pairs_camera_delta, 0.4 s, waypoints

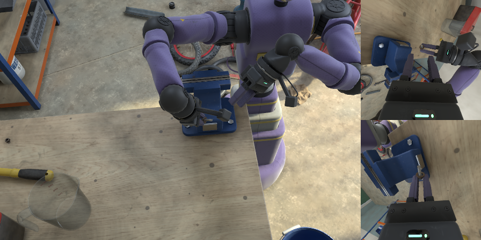R 55 -2 877, 39 25 89, -13 97 -22, 9. L 148 -49 824, -59 68 43, -65 -9 -75, 30. Camera 874, -8 -53 -84

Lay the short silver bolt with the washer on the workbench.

R: position x=-37 y=+65 z=+10 rotation rx=-9.3 ry=-13.4 rz=+1.0 grip=-1 | L: position x=+14 y=+3 z=-11 rotation rx=-0.2 ry=+0.4 rz=-0.2
